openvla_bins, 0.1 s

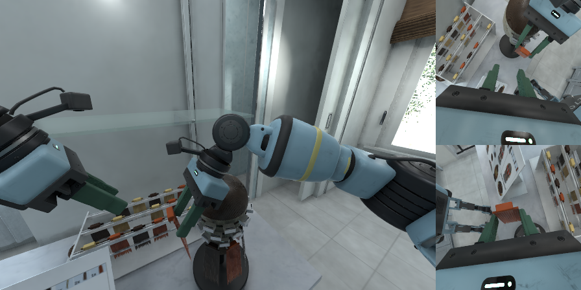R -78 157 304, -50 86 6, -42 -30 86, 46. L -177 90 243, 36 65 66, 75 22 -63, 39. Base. Camera 594, 0 -94 -34

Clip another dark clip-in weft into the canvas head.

128 132 128 128 145 136 78 116 134 137 128 114 122 90 128 128 128
